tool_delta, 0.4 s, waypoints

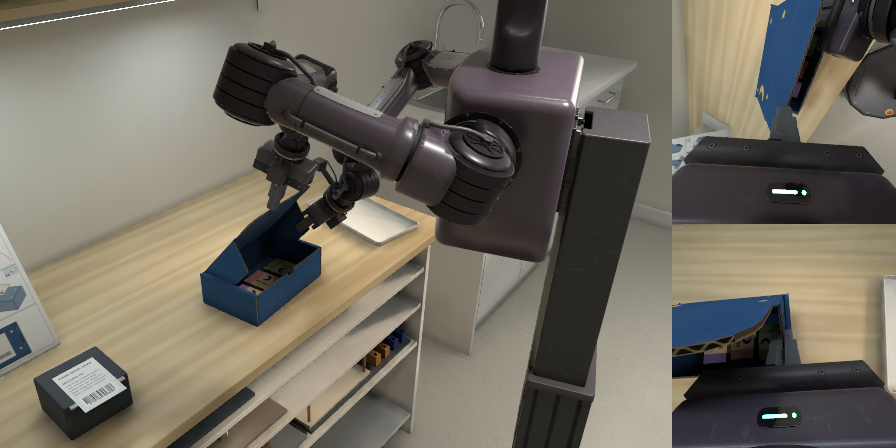R -69 720 1272, -59 71 38, 54 0 84, 2. L -120 589 1131, -28 94 17, 88 33 -34, 0. Base. Camera 850, 1 49 87, 100 -1 0

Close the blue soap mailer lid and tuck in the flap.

R500499499501500500516 L501499502500500500501 B500500500
